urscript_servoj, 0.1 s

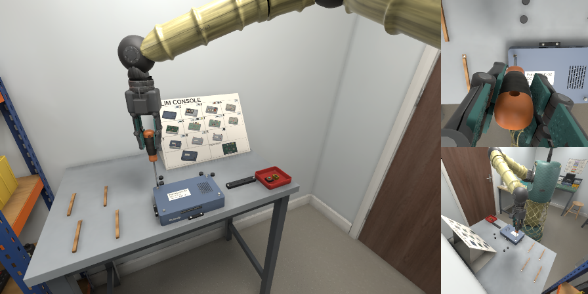R joints 119 31 49 88 118 69 86, 836 -182 223, -1 1 -100, -69 -72 0, 30. Torso joints 664. Base. Camera 329 110 472, 57 -70 -44, -77 -63 1
servoj([2.0779, 0.5460, 0.8616, 1.5379, 2.0666, 1.1975, 1.5049])
rq_move(187)
set_torso([0.664])
set_base([0.000, 0.000, 0.0000])

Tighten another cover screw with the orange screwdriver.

servoj([2.0433, 0.5674, 0.9194, 1.5362, 2.0216, 1.2399, 1.0704])
rq_move(206)
set_base([0.000, 0.000, -0.0003])
